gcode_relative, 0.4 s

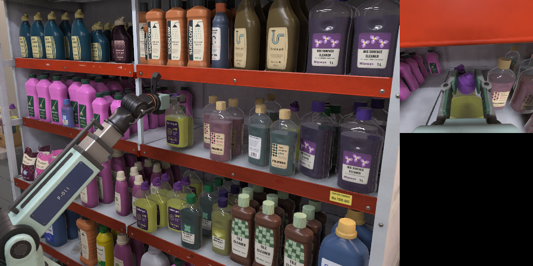R 668 -126 1307, 100 0 0, 0 -100 0, 33. Base. Camera -413 -1030 1530, 78 57 -25, 59 -81 0

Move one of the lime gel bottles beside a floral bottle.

G91 G1 X-7.5 Y-19.9 Z-0.2 A0.0 B0.0 C0.0 S23.7
